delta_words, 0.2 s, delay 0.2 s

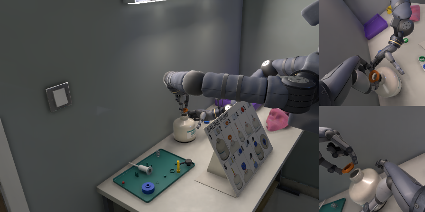R 123 689 1351, -83 39 -41, -44 0 90, 96, tips 15 -30 113, 21 123 113, 4 123 114, -13 124 110, -29 119 91. L 96 601 1335, 0 100 -1, -48 0 -88, 22, tips 15 -22 124, 15 -72 125, 6 -45 62, -10 -42 56, -22 -42 51. Base. Camera 775, -2 40 92, 100 6 0

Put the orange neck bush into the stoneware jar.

R near 1t500500500i500500500m500500500r500501499l500501498 L down 7 tipaway 1 close 15t501488498i502511498m500501501r500500500l500500500 B500500500
